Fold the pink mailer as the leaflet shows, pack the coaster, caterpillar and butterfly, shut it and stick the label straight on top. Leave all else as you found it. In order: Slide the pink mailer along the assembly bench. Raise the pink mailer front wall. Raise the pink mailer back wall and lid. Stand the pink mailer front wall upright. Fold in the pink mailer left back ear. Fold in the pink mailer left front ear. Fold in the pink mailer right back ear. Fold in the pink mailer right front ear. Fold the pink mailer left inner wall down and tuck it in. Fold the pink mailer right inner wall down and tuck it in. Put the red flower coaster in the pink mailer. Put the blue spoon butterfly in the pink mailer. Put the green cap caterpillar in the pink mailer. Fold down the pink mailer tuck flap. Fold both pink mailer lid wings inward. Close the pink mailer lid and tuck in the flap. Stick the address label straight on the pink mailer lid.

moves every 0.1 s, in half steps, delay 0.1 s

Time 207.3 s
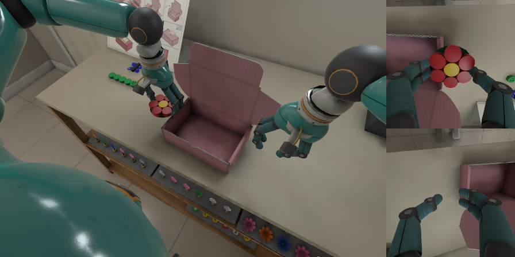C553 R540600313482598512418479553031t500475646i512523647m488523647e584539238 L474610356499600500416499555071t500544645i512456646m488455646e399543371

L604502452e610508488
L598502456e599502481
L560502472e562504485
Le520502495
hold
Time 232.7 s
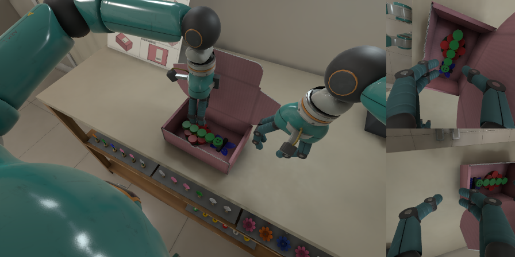C553 R540600313482598512418479553031t500475646i512523647m488524647e584539238 L501602343500600500520500598044t500531646i512470647m488470646e430545367

L500462500500442500500
L500460500500444500500
L501460497500444500500
L501460497500444500500e497468492
L502464499500448500500e497468492
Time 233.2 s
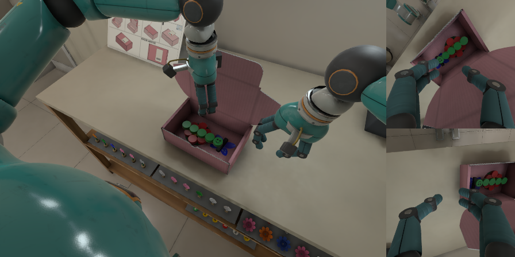C553 R540600313482598512418479553031t500475646i512523647m488524647e584539238 L501591343500600500467500594044t500531646i512470647m488470646e430538366

L500478500500466500500
hold
hold
L500500500
B499500500
B491501498
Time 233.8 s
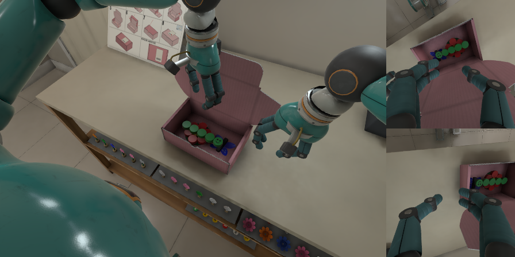C553 R540600313482598512418479553031t500475646i512523647m488523647e584539238 L501587343500600500449499586044t500531646i512470647m488470646e430536365

B477502494
B462504489
B451506486
B445507485
B446506486
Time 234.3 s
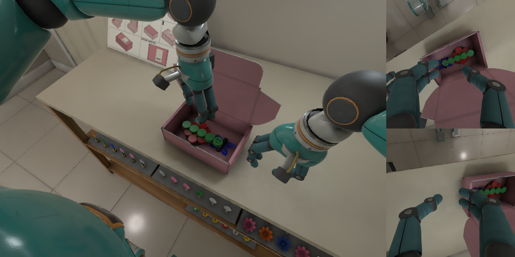C553 R533600298482598512420479556031t500475646i512523647m488523647e575539222 L495587329500600500451500587044t500531646i512470647m488470646e425536353

B453505487
B464504490
B480503494
hold
hold
